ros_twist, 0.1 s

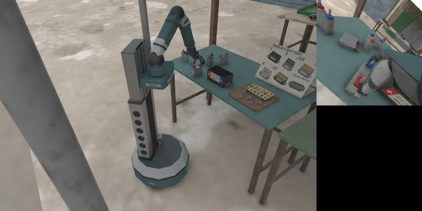R 282 454 937, -8 6 -100, 58 81 0, 96, tips 15 -12 123, 21 105 124, 4 107 125. Base. Camera 550 -1361 1919, -28 74 -61, 95 29 -9

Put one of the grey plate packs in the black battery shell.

twist: {linear: {x: 0.000, y: 0.001, z: 0.055}, angular: {x: 0.00, y: 0.00, z: 0.00}}
gripper: {position: 0.096}
thumb: {thumb_x: 0.000, thumb_y: 0.000, thumb_z: 0.000}
index: {index_x: 0.000, index_y: 0.000, index_z: 0.000}
middle: {middle_x: 0.000, middle_y: 0.000, middle_z: 0.000}
cmd_vel: {linear: {x: 0.000, y: 0.000}, angular: {z: 0.00}}
